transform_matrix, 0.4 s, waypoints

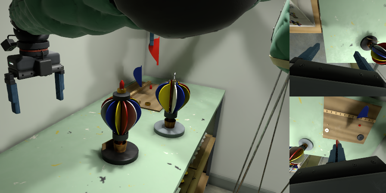R 807 -182 332, -4 -2 -100, 61 -79 0, 3. L 579 621 291, 0 0 -100, 0 -100 0, 110. Base. Camera 14 948 547, 55 -76 -35, -80 -60 6
right matrix: 0.792 0.610 -0.036 0.807 0.609 -0.793 -0.025 -0.182 -0.043 -0.002 -0.999 0.332; gripper: 0.003
left matrix: 1.000 -0.004 -0.005 0.579 -0.004 -1.000 -0.004 0.621 -0.005 0.004 -1.000 0.291; gripper: 0.110
base: 0.000 0.000 0.000

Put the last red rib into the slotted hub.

right matrix: 0.712 0.702 -0.033 0.711 0.701 -0.713 -0.024 -0.072 -0.041 -0.006 -0.999 0.370; gripper: 0.000
left matrix: 1.000 -0.004 -0.004 0.579 -0.004 -1.000 -0.003 0.621 -0.004 0.003 -1.000 0.291
